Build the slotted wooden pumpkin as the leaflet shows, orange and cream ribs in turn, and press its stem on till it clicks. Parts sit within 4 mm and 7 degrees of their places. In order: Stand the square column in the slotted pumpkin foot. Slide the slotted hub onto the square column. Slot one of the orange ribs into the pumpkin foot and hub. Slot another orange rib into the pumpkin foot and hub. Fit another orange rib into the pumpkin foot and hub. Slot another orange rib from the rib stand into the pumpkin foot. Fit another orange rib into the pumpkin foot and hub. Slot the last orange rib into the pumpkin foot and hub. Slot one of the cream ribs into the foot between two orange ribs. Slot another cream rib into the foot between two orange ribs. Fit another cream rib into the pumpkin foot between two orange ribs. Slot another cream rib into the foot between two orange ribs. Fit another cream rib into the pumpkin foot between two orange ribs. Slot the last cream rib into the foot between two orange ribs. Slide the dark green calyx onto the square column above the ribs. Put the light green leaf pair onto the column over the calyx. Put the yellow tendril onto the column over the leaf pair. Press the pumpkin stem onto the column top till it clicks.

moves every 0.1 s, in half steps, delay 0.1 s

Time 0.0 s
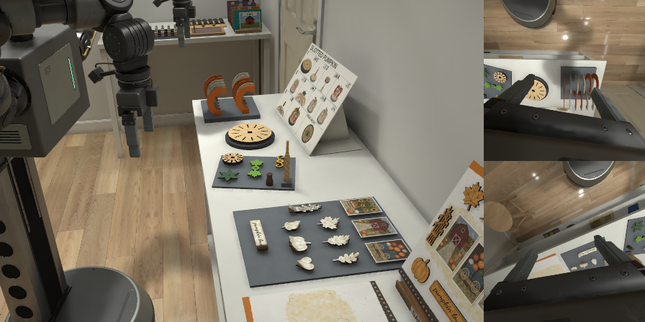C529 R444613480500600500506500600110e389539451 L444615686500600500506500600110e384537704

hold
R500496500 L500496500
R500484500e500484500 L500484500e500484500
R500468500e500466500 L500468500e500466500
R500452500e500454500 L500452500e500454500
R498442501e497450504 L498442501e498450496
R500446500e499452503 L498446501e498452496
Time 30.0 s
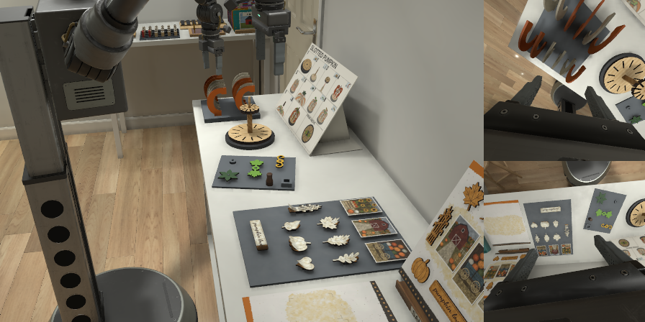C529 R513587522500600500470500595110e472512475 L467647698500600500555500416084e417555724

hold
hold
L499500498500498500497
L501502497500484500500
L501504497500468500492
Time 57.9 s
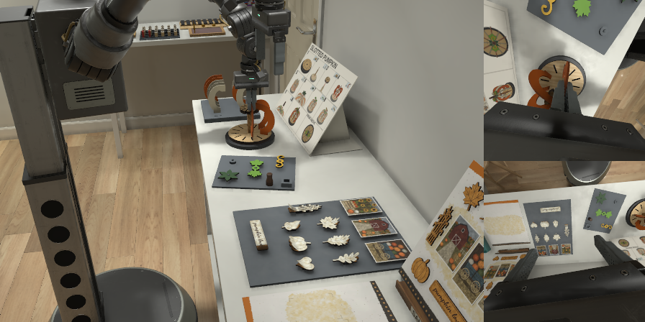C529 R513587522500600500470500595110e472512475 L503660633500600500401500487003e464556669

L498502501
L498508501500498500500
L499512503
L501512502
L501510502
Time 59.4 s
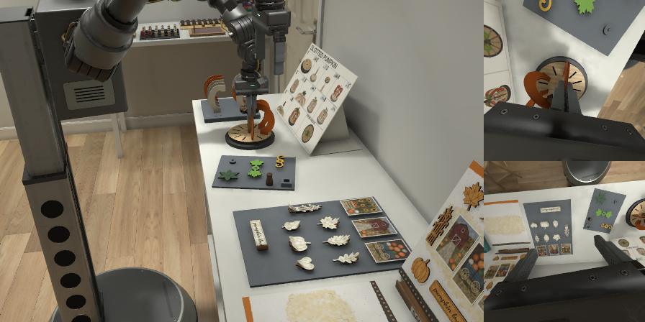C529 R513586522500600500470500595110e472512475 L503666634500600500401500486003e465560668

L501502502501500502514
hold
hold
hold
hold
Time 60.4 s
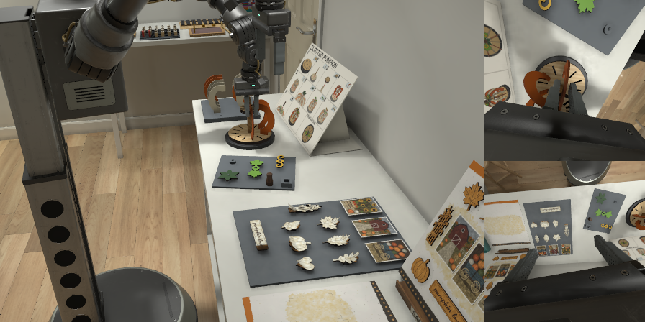C529 R513587522500600500470500595110e472512476 L503665634499600500401499486017e465560668

L494414543500476500500
L490434582500456500500
L487470612500440500500
L484494631498430501500
L486500635498428501500
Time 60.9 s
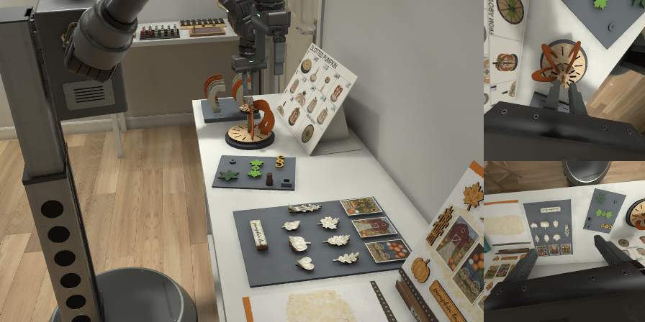C529 R513587522500600500470500595110e472512475 L501649648500600500409500459017e457549681

L486502635501428502500e453508578
L485500633503428501500e452510571
L485498628502428499500e453522569
L486500630500428500503e452530567
L487502632500428500500
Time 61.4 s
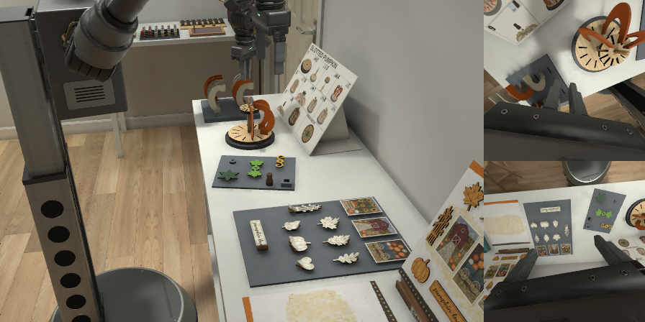C529 R513586522500600500470500595110e472512475 L498649682500600500451500413017e445553702

L487504632500430500500
L486516621500434500500
L488528605501442502500
L492540568503464501500
L497542530502484499500
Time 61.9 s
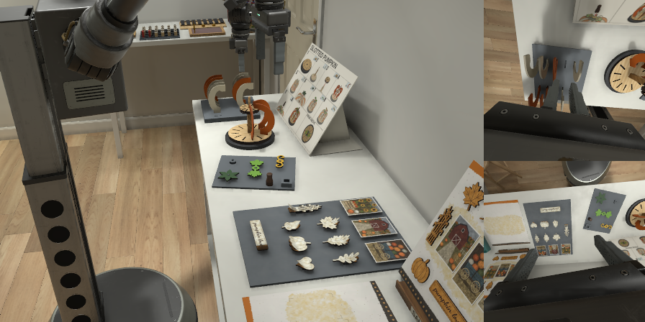C529 R513586523500600500470500595110e472512475 L494652713500600499508499400020e437560712

L499530507
hold
L502500499
hold
hold
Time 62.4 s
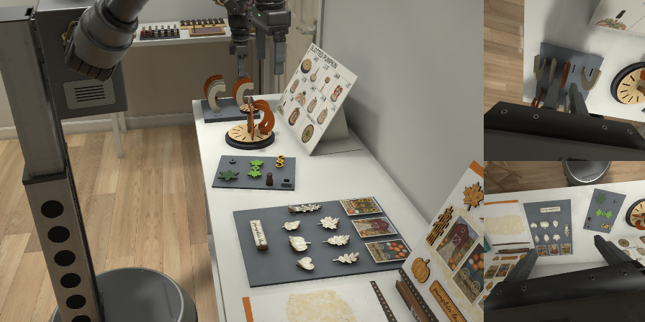C529 R513586522500600500470500595110e472512475 L494658718500600500515500401020e437565713

hold
L502512499
L501526497
L501534497
L502536499500498500500
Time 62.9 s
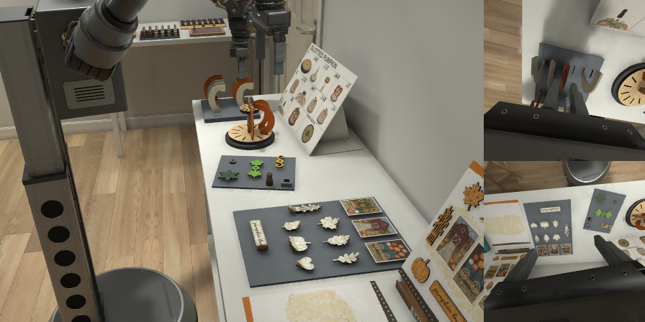C529 R513587522500600500470500595110e472512475 L494661717500600500515500401020e437566712

L500532500
L500528500
L500516500
L500506500
hold
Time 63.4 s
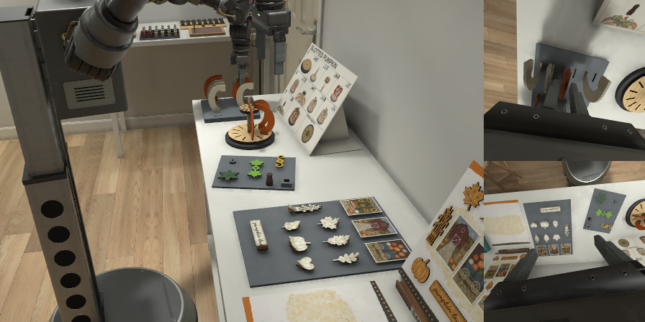C529 R513586522500600500470500595110e472512475 L494668717500600500516500401020e439571712

L500500500500500500480
L500500500
hold
hold
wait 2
L500484500
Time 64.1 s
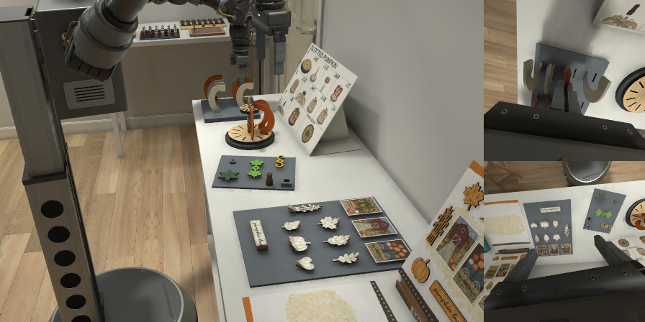C529 R513587522500600500470500595110e472512475 L494668717500600500516500401003e439571712

L500464500
L500432500
L497408499
L499386498
L499374498e489418490
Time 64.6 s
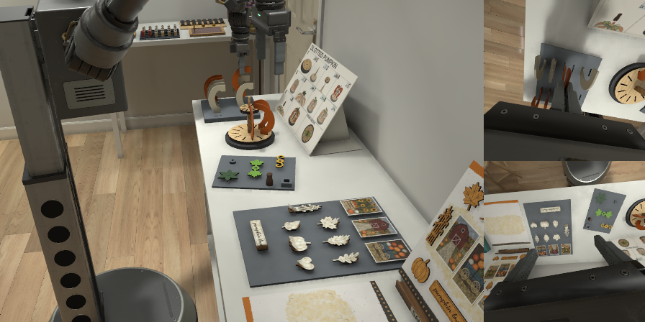C529 R513587522500600500470500595110e472512475 L494653717500600500516500401003e437564713

L499372489e491418485
L499380474501496502500e491422480
L498416435501488502500e494436478
L494454399501480502500e500454480
L493484373500478500500e507466477
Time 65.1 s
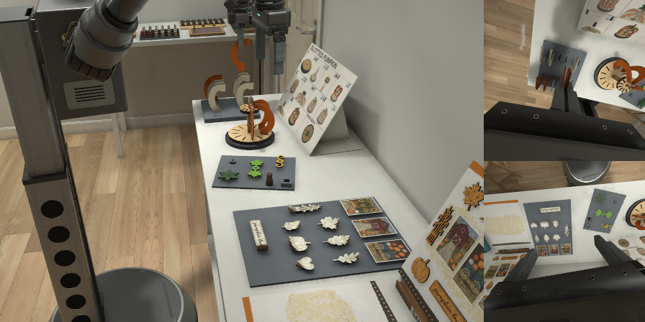C529 R513587522500600500470500595110e472512476 L494626709500600500521500402003e434545710

L494494370498476501500e515478475
L493502368498476501500e524490471
L494502370498476501500e530486461
L493502368498476501500e534480451
L493500368498476501500e539484446
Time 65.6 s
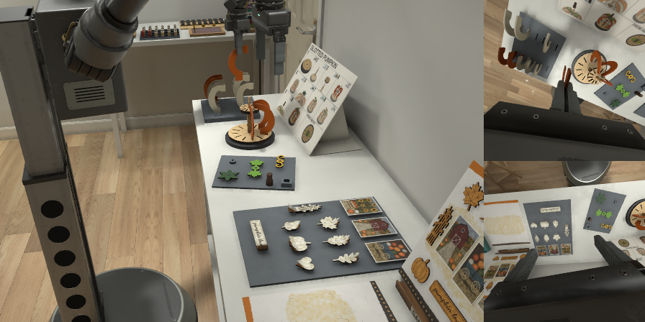C529 R513587523500600500470500595110e472512476 L492625676500600501541501409003e438539702

L492500367500476500500
L493504368500476500500
L495526381500478500500
L495554401498482501500
L498588439498488501500
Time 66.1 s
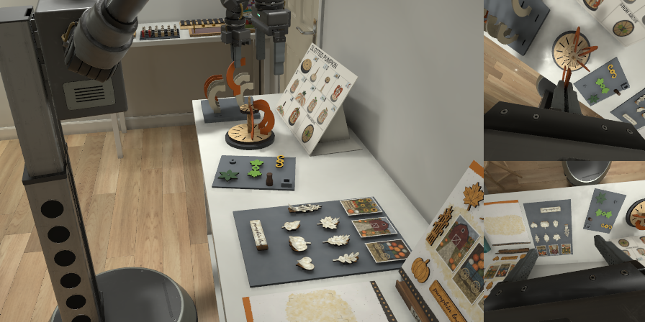C529 R513587522500600500470500595110e472512475 L491628644500600501558501419003e449538687

L499612474e535572486
L499620498e527576496
L499610503499500498500e521582503
L499584503
L500556500
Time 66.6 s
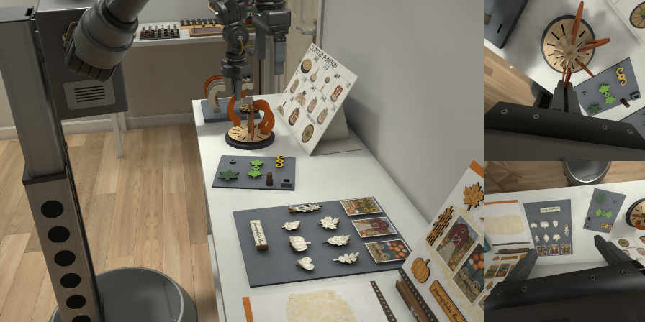C529 R513586523500600500470500595110e472512475 L491655639499600500561500421003e459556683

L500526500
hold
hold
hold
hold
L503502501
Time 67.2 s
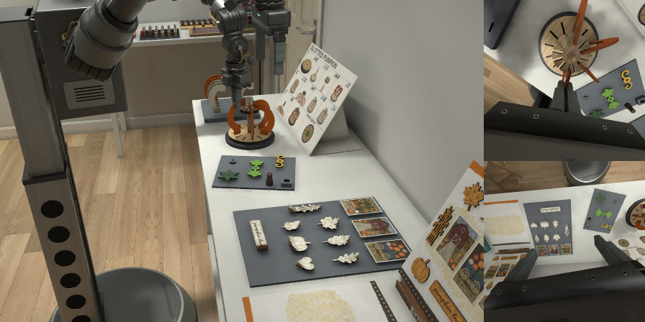C529 R513587522500600500470500595110e472512475 L490660639500600500561500421003e460562683

L504506503
L504510503
L501510502
L500512500
L500512500
